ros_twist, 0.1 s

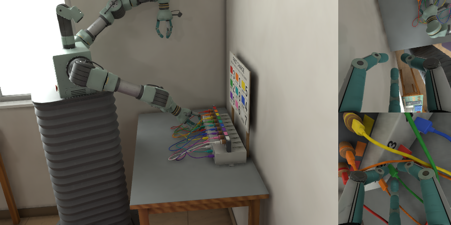R 658 -108 40, 72 -25 -64, -61 22 -77, 28, tips 0 -21 147, 23 1 147, -18 11 147. L 601 177 527, 0 0 -100, 0 -100 0, 30, tips 0 23 147, 20 -11 147, -20 -11 147. Camera -118 -1737 902, 32 86 -39, 93 -37 -7

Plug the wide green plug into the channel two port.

right_twist: {linear: {x: -0.008, y: 0.001, z: 0.003}, angular: {x: 0.00, y: 0.00, z: 0.00}}
right_gripper: {position: 0.031}
right_thumb: {thumb_x: 0.000, thumb_y: 0.000, thumb_z: 0.000}
right_index: {index_x: -0.010, index_y: -0.002, index_z: -0.001}
right_middle: {middle_x: 0.033, middle_y: -0.018, middle_z: 0.002}
left_twist: {linear: {x: -0.007, y: 0.003, z: 0.001}, angular: {x: 0.00, y: 0.00, z: 0.00}}
left_gripper: {position: 0.031}
left_thumb: {thumb_x: 0.000, thumb_y: 0.000, thumb_z: 0.000}
left_index: {index_x: 0.000, index_y: 0.000, index_z: 0.000}
left_middle: {middle_x: 0.000, middle_y: 0.000, middle_z: 0.000}
